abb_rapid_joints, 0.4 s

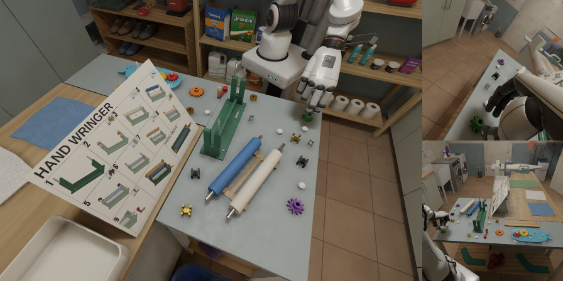R joints -63 -9 137 -58 35 70, 325 370 74, 0 1 -100, 92 40 0, 28, tips 21 42 176, 34 91 178, 9 91 178, -14 57 94, -30 56 84. Torso joints 465. Base. Camera 984 503 593, -40 -43 -81, -73 68 0
MoveAbsJ [-62.8,-8.7,137.3,-58.1,34.8,69.6], vmax, fine, tool0;
g_MoveTo 27.8;
Set_thumb [21.2,41.8,176.4];
Set_index [33.7,90.8,177.8];
Set_middle [8.6,91.0,177.9];
Set_ring [-13.7,57.0,93.6];
Set_little [-29.9,55.8,84.4];
Set_torso [464.6];
Set_base [0.0,0.0,0.0];

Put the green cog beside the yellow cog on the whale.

MoveAbsJ [-63.3,-4.6,138.2,-64.6,31.6,79.1], vmax, fine, tool0;
g_MoveTo 28.1;
Set_thumb [21.0,42.0,176.1];
Set_index [33.8,91.2,177.7];
Set_middle [8.5,91.1,177.9];
Set_ring [-13.8,57.2,93.2];
Set_little [-29.5,55.9,84.5];
Set_base [0.1,-0.1,0.0];
